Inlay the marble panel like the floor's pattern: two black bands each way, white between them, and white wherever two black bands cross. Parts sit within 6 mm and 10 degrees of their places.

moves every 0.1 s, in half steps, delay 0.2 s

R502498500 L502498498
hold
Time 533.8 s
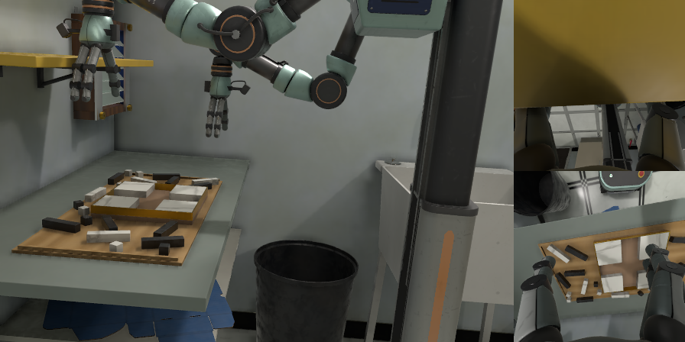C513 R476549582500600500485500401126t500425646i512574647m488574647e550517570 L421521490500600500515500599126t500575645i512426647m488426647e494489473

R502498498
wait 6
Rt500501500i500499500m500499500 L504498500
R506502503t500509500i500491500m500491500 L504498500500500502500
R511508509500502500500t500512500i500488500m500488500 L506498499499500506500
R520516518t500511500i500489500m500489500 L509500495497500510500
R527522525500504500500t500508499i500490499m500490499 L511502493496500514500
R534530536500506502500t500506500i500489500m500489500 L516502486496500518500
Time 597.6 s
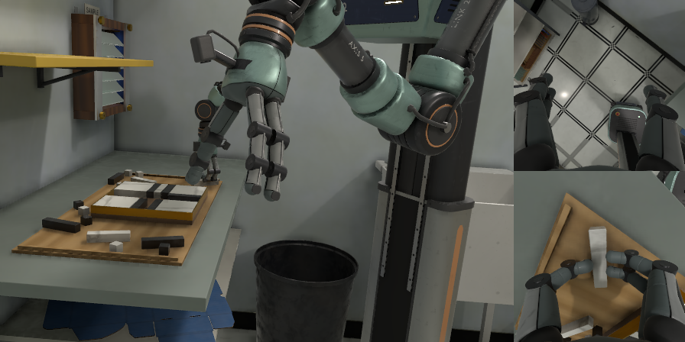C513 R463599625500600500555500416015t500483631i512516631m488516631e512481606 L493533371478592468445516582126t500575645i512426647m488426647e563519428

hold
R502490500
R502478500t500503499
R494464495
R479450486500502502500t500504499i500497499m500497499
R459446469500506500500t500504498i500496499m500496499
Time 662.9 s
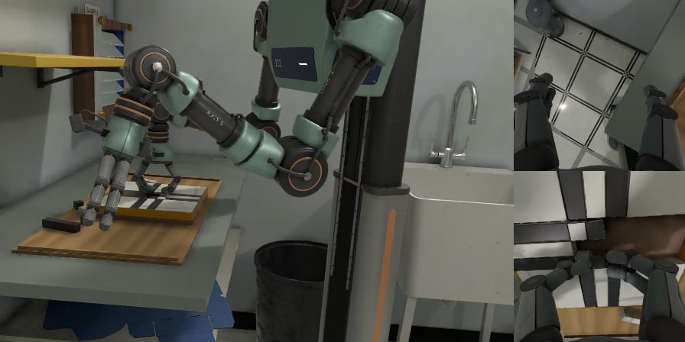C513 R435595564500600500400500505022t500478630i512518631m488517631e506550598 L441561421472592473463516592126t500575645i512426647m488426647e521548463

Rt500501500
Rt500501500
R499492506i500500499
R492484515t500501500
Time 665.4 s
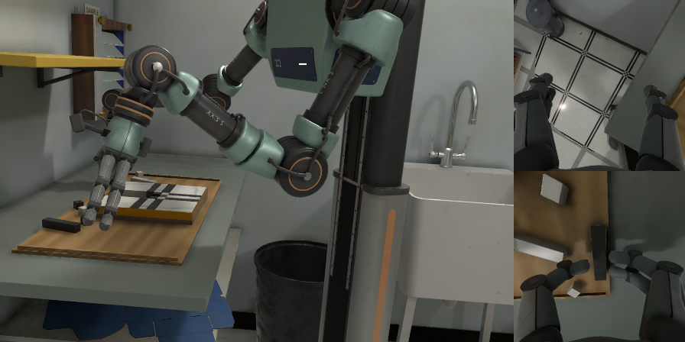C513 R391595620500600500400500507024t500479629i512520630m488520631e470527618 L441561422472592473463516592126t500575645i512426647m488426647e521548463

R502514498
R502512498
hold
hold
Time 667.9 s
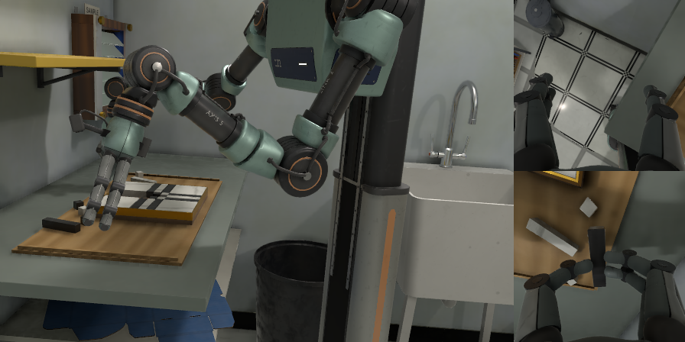C513 R394586612499600500404500471014t500483630i512514630m488514631e474527622 L441561422472592473463516592126t500575645i512426647m488426647e521548463

R534498433498462500500t500510494i500493497m500491496
R536498428500462500500
R537496422500460500500t500511493i500492496
R537496422500462500500
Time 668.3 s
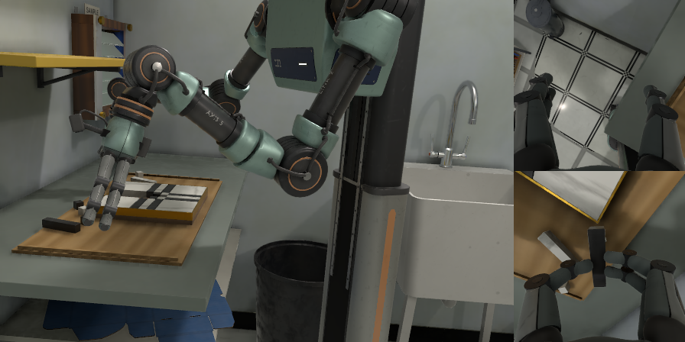C513 R400586600500600500417500445014t500483630i512514631m488514631e477531619 L441561421472592473463516592126t500575645i512426647m488426647e521548463

R535498423500462500500
R532498431500462500500
R531498437500462500500
R528498445500462498500
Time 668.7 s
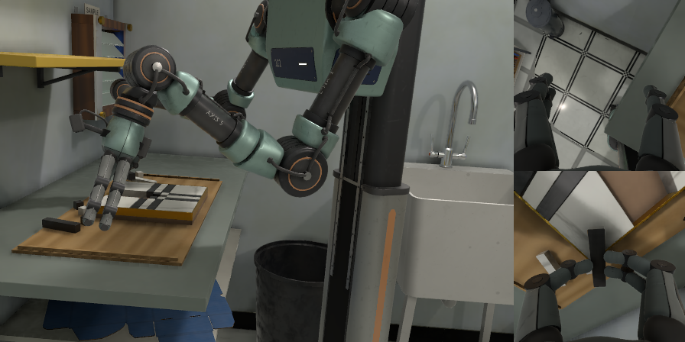C513 R407586583500600500436500423014t500483630i512514631m488514631e481539611 L441561421472592473463516592126t500575645i512426647m488426647e521548463

R526498451500462498500
R521498458498462500500
R516502466498462500500
R513508473500462500500
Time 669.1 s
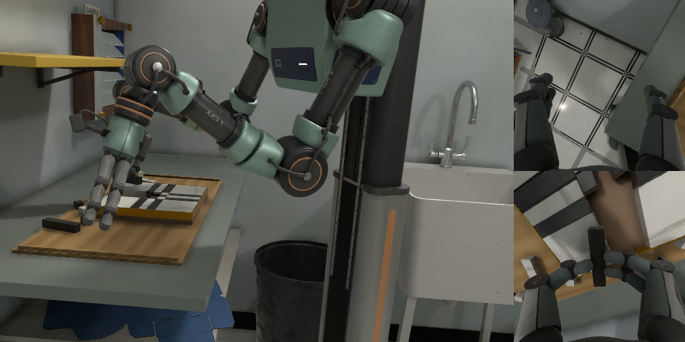C513 R413586571500600500461501408014t500483630i512514631m488514631e485545600 L441561421472592473463516592126t500575645i512426647m488426647e521548463

R510510481500466500500
R509510489500474500500
R505506492500484500500
hold
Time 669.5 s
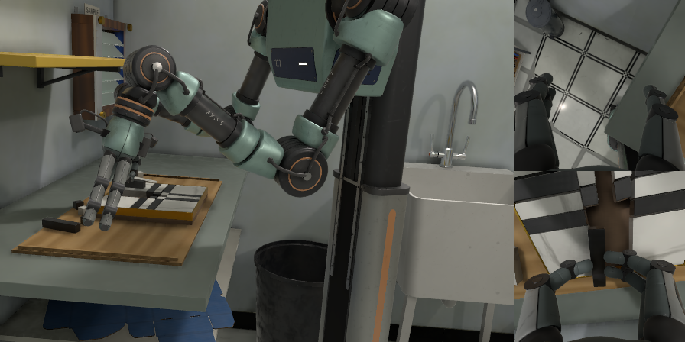C513 R416588565500600500488500401014t500483630i512514631m488514631e487548594 L441561421472592473463516592126t500575645i512426647m488426647e521548463

R502498500500498502500
R502498500
hold
R502500500
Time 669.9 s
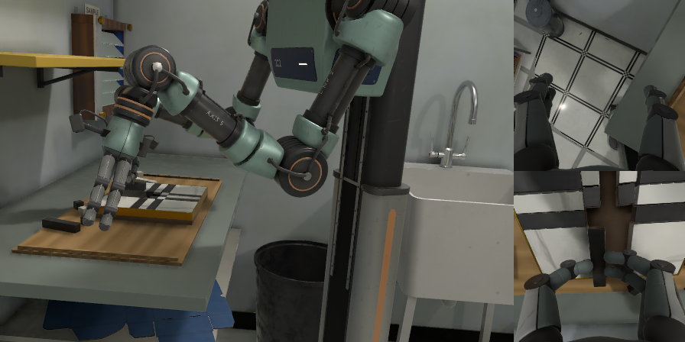C513 R416589564500600500496500400014t500483630i512514631m488514631e488548593 L441561421472592473463516592126t500575645i512426647m488426647e521548463

R502504500
R502508500
R502514500
R502518502
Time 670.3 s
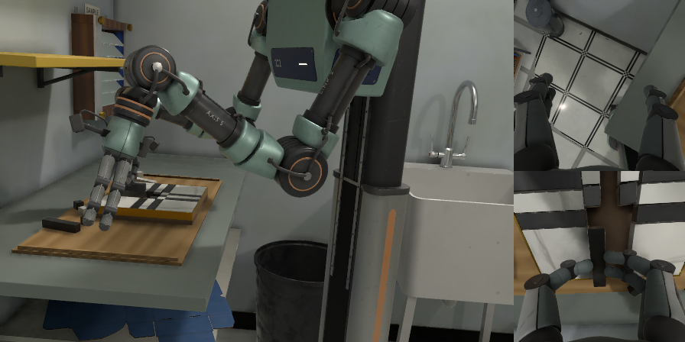C513 R416590564500600500496500400014t500483630i512514631m488514631e488548593 L441561421472592473463516592126t500575645i512426647m488426647e521548463

R502518502
R500514502
R500506502
R500502502t500506497i500496498m500495498
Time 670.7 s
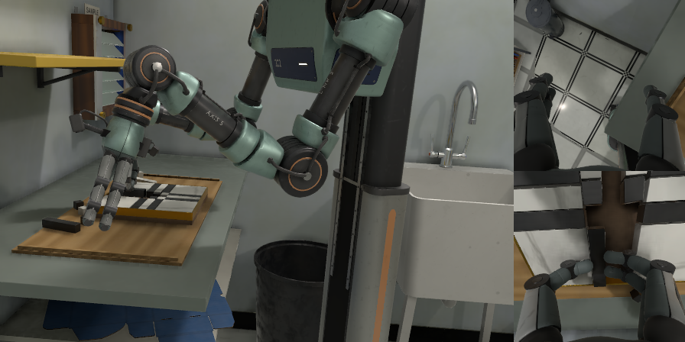C513 R416594564500600500495500400014t500483630i512514631m488514631e489548593 L441561421472592473463516592126t500575645i512426647m488426647e521548463

Rt500500501i500499500m500499500
Rt500498500i500501500m500501500
Rt500497500i500503500m500503500
Rt500495500i500505500m500505500
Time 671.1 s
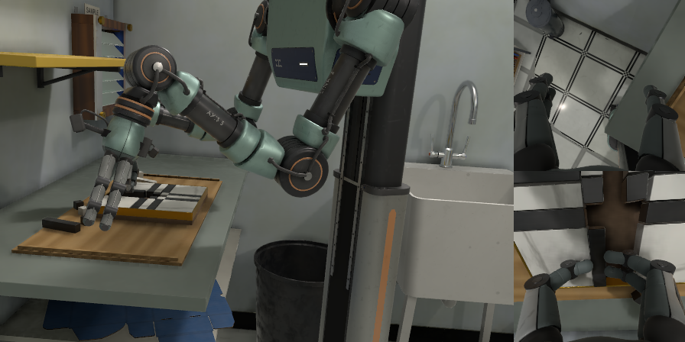C513 R416595565500600500496500400014t500483630i512514631m488514631e489548593 L441561421472592473463516592126t500575645i512426647m488426647e521548463

Rt500494501i500505500m500506500
Rt500495501
Rm500502499
Rt500498500
